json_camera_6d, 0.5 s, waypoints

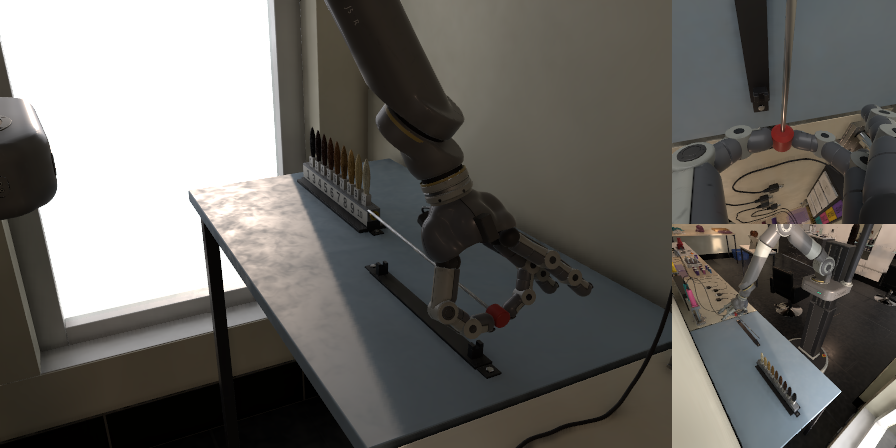R 211 123 787, 40 90 18, 87 -44 25, 17, tips 0 -23 157, 30 99 174, 0 17 159, -30 106 171. Camera 500, -2 -92 -40
{"arm": {"position": [0.211, 0.123, 0.787], "rotation": [-0.299, -0.057, 0.953, 0.865, -0.437, 0.246], "gripper": 0.017, "thumb": [0.000, -0.023, 0.157], "index": [0.030, 0.099, 0.174], "middle": [0.000, 0.017, 0.159], "ring": [-0.030, 0.106, 0.171]}}

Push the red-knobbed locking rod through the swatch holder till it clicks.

{"arm": {"position": [0.234, 0.096, 0.868], "rotation": [-0.299, -0.133, 0.945, 0.876, -0.431, 0.217], "gripper": 0.002, "thumb": [0.000, -0.010, 0.151], "index": [0.030, 0.094, 0.176], "middle": [0.000, -0.004, 0.148], "ring": [-0.030, 0.101, 0.174]}}
